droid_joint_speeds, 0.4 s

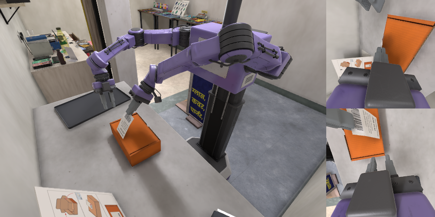R joints 89 46 87 78 -48 -80 -37, 613 -191 978, 10 42 -90, 99 -6 9, 28. L joints 118 -2 54 94 -95 -61 31, 560 -81 985, 67 -9 -74, -74 5 -67, 0. Torso joints 780. Base. Camera 788 465 1465, -48 -62 -63, -79 61 0

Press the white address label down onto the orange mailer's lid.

[-0.06, -0.17, -0.05, -0.03, -0.11, 0.16, 0.05, 0.70, -0.10, -0.07, -0.08, 0.16, -0.24, -0.06, 0.37, 1.00, 0.001, 0.000, 0.000, 0.000]
